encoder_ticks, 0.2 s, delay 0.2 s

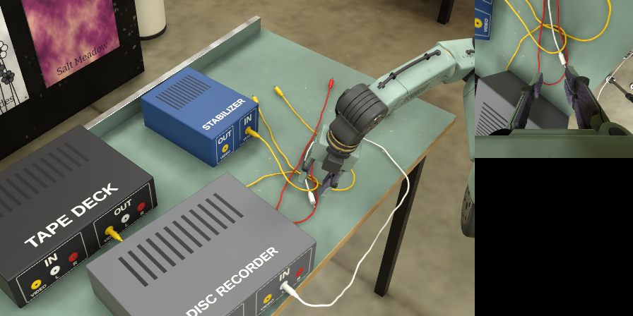R joints 78 102 -67 142 97 -90 -35, 576 -29 95, 31 -5 -95, -93 -21 -29, 40. Torso joints 603. Base. Camera 322 845 1038, 32 -64 -70, -90 -44 -1
2930,3204,1281,3661,3152,1024,1652,40,603,0,0,2048

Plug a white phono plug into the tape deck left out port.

2974,3173,1262,3706,3121,1029,1608,40,603,0,0,2048
